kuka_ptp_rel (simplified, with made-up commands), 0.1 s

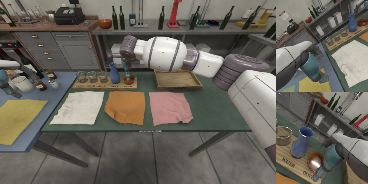R joints 113 22 -84 93 48 -78 69, 832 71 917, 0 0 -100, 100 7 0, 119, tips 21 -13 152, 34 129 154, 9 130 155. L joints 114 99 -76 122 80 -62 26, 571 527 1019, -1 0 -100, -100 1 1, 78, tips 21 -9 153, 34 -107 155, 9 -107 155. Torso joints 382. Base. Head 0 46. Camera 232 0 1333, 70 0 -72, 0 -100 0

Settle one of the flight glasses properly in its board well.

R: PTP_REL {A1 0.01, A2 0.03, A3 0.01, A4 0.06, A5 -0.01, A6 -0.02, A7 0.02}
L: PTP_REL {A1 -0.53, A2 -2.76, A3 0.50, A4 -1.72, A5 -0.72, A6 -1.28, A7 1.03}
L: GRIP(95.7)
L: SET_thumb({thumb_x -0.1, thumb_y 3.1, thumb_z 0.0})
L: SET_index({index_x 0.0, index_y -2.4, index_z 0.0})
L: SET_middle({middle_x 0.0, middle_y -2.7, middle_z 0.0})
